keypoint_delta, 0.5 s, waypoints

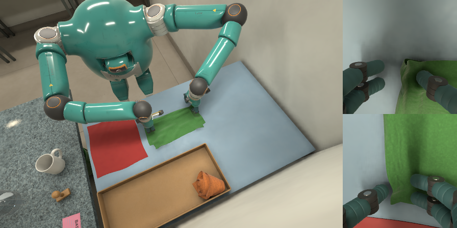R -162 811 355, -9 98 19, 39 21 -90, 25, tips 0 -22 145, 12 20 146, -12 20 146. L 61 810 457, -8 98 20, 39 21 -89, 36, tips 0 28 145, 12 -26 146, -12 -25 147. Base. Camera 833, -5 89 45, 100 5 0

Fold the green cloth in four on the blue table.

R495500508499499506505501494t500496500i500503500m500504500 L498500509505502486495498510t500506500i500493500m500493500 B500500500
